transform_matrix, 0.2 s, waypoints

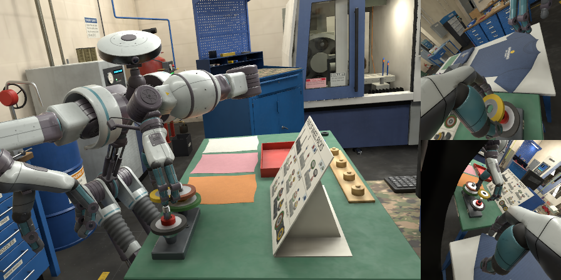R 583 -657 225, 0 -1 -100, 32 95 -1, 58, tips 21 18 154, 30 97 155, 6 97 155. L 572 -361 176, -1 1 -100, -88 47 1, 66, tips 21 -10 153, 30 -96 155, 6 -97 155. Base. Camera 1184 -946 546, -57 77 -28, 82 57 -11
right matrix: -0.949 0.315 -0.001 0.583 0.315 0.949 -0.007 -0.657 -0.001 -0.007 -1.000 0.225; gripper: 0.058; thumb: 0.021 0.018 0.154; index: 0.030 0.097 0.155; middle: 0.006 0.097 0.155
left matrix: -0.473 -0.881 -0.011 0.572 -0.881 0.473 0.010 -0.361 -0.004 0.014 -1.000 0.176; gripper: 0.066; thumb: 0.021 -0.010 0.153; index: 0.030 -0.096 0.155; middle: 0.006 -0.097 0.155
base: 0.000 0.000 0.000

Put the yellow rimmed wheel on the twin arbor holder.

right matrix: -0.949 0.315 -0.003 0.583 0.315 0.949 0.000 -0.655 0.003 0.000 -1.000 0.226; thumb: 0.022 0.018 0.154
left matrix: -0.473 -0.881 -0.008 0.572 -0.881 0.473 0.005 -0.361 -0.001 0.009 -1.000 0.164; gripper: 0.051; thumb: 0.022 -0.026 0.152; index: 0.030 -0.086 0.153; middle: 0.006 -0.091 0.153
